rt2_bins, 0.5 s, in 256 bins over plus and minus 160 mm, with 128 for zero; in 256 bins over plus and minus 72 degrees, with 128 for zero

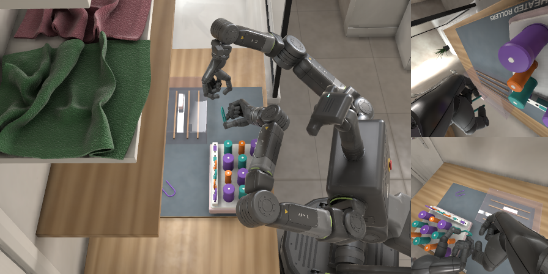R 570 -94 1063, -55 37 -75, 83 31 -46, 5, tips 17 32 106, 18 61 108, 6 43 74, -10 40 66, -22 39 60. L 556 -41 1000, 91 23 -35, -6 90 44, 13, tips 18 -27 107, 17 -65 108, 6 -45 63, -10 -42 56, -22 -42 51. Base. Camera 345 879 2328, 16 -53 -83, -97 -24 -3

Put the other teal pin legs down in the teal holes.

0 128 128 128 128 128 128 241 128 128 128 128 128 128 128 128 128 128 128 128 128 128 128 124 118 132 131 124 125 255 128 128 128 128 128 128 128 128 128 128 128 128 128 128 128 128 128 128
